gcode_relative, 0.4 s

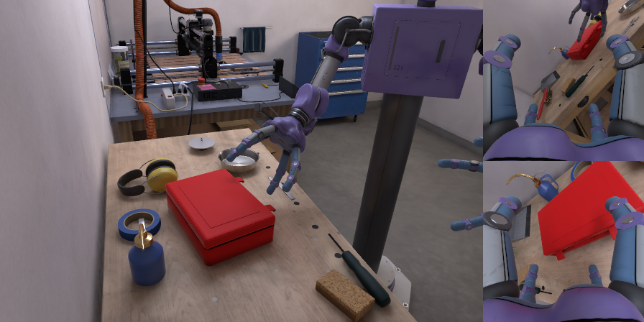R 674 -457 148, 69 -44 -57, -49 30 -82, 195, tips 0 -108 179, 108 0 179, 0 108 179, -107 0 179. L 729 39 211, 23 -97 -7, -97 -23 0, 195, tips 0 110 179, 110 0 179, 0 -110 179, -110 0 179. Camera 1499 -291 624, -85 -22 -47, -25 97 1

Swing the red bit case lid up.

T1 G91 G1 X14.3 Y-16.0 Z-13.2 A0.0 B0.0 C0.8 S164.2
T1 M100 (thumb) 0.0 9.8 0.2
T1 M100 (index) -10.2 0.0 0.4
T1 M100 (middle) 0.0 -11.2 0.4
T1 M100 (ring) 9.2 0.0 0.4
